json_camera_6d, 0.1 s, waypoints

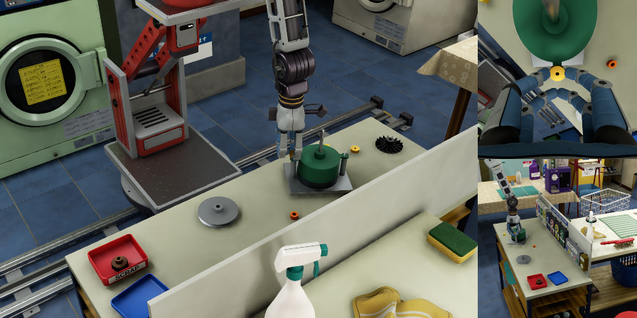R 126 -18 1351, 0 79 61, 6 61 -79, 19, tips 18 -17 147, 18 18 147, -18 6 143, -18 -6 143. Base. Camera 911, 0 -79 -61
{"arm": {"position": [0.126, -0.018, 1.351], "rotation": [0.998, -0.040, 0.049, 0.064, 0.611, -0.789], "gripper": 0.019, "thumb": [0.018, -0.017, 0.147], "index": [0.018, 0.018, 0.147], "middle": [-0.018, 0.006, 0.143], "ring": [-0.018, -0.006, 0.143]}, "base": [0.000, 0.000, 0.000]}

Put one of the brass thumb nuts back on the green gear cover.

{"arm": {"position": [0.127, -0.021, 1.355], "rotation": [0.977, 0.130, -0.171, -0.215, 0.597, -0.773], "gripper": 0.005, "thumb": [0.018, -0.002, 0.140], "index": [0.018, -0.003, 0.138], "middle": [-0.018, -0.003, 0.139], "ring": [-0.018, 0.003, 0.139]}, "base": [0.000, 0.000, 0.000]}
